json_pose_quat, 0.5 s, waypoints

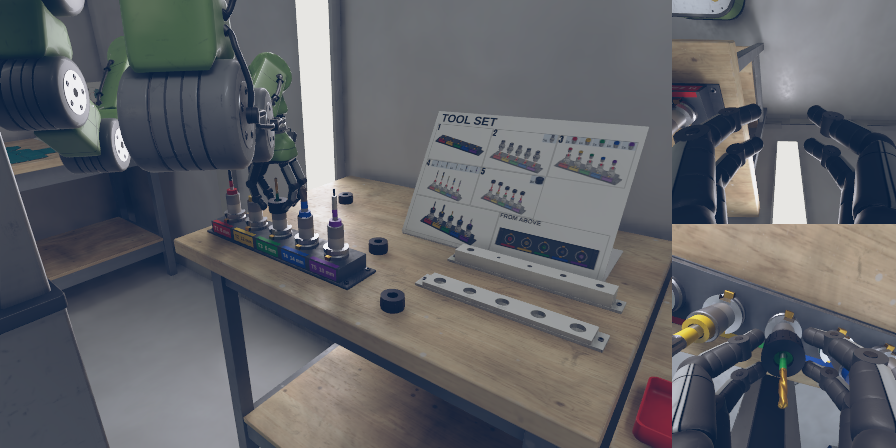R 417 100 114, 0 0 -100, 35 -94 0, 35, tips 18 -25 146, 18 26 147, -18 26 147, -18 -26 147. L 359 457 160, 14 0 -99, 0 100 0, 42, tips 18 29 146, 18 -29 146, -18 -29 147, -18 29 147. Base. Camera -162 -595 425, 68 63 -38, 66 -75 -4
{"right": {"position": [0.417, 0.100, 0.114], "rotation": [0.002, 0.984, 0.176, -0.001], "gripper": 0.035, "thumb": [0.018, -0.025, 0.146], "index": [0.018, 0.026, 0.147], "middle": [-0.018, 0.026, 0.147], "ring": [-0.018, -0.026, 0.147]}, "left": {"position": [0.359, 0.457, 0.160], "rotation": [0.069, 0.001, 0.998, 0.000], "gripper": 0.042, "thumb": [0.018, 0.029, 0.146], "index": [0.018, -0.029, 0.146], "middle": [-0.018, -0.029, 0.147], "ring": [-0.018, 0.029, 0.147]}, "base": [0.000, 0.000, 0.000]}

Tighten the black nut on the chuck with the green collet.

{"right": {"position": [0.416, 0.100, 0.115], "rotation": [0.000, 0.795, 0.607, 0.001], "gripper": 0.014, "thumb": [0.018, -0.017, 0.146], "index": [0.018, 0.015, 0.147], "middle": [-0.018, 0.015, 0.147], "ring": [-0.018, -0.016, 0.146]}, "left": {"rotation": [0.069, 0.001, 0.998, 0.001]}}
